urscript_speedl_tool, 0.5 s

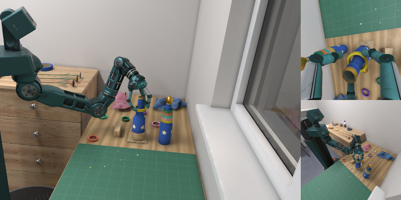R 14 565 1220, 32 91 -26, -70 41 58, 58, tips 0 -31 150, 35 20 152, -35 20 152. Base. Camera 759, 4 40 92, 100 -9 0

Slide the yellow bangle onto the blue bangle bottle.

speedl(in_tool([0.000, 0.025, 0.057, 0.00, 0.00, 0.00]), a=5)
rq_move(181)
set_thumb([0.000, 0.000, 0.000])
set_index([0.000, 0.000, 0.000])
set_middle([0.000, 0.000, 0.000])
set_base([0.000, 0.000, 0.000])
